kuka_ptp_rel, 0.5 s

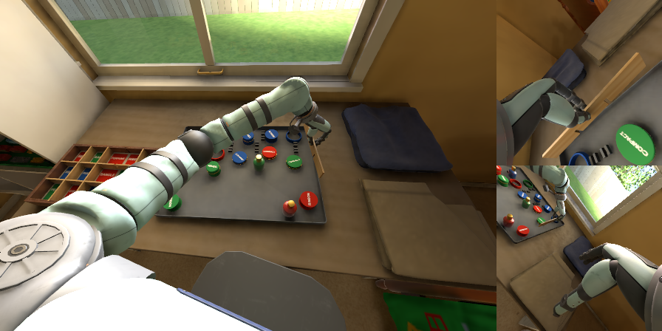R joints 88 147 -61 138 150 -67 10, 298 -365 341, -1 0 -100, 92 39 -1, 81, tips 13 -10 103, 18 89 104, 3 90 105. L joints 71 19 -41 69 92 -82 -2, 579 -43 103, 0 0 -100, -29 96 0, 0, tips 13 -32 104, 17 -44 106, 4 -44 105. Torso joints 200. Camera 159 24 548, 51 22 -83, 32 -95 -6

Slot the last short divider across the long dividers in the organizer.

R: PTP_REL {A1 0.06, A2 0.02, A3 -0.21, A4 -0.10, A5 0.02, A6 -0.01, A7 -0.20}
L: PTP_REL {A1 -6.14, A2 15.91, A3 2.68, A4 18.34, A5 -3.12, A6 -1.72, A7 21.75}
L: GRIP(0.0)
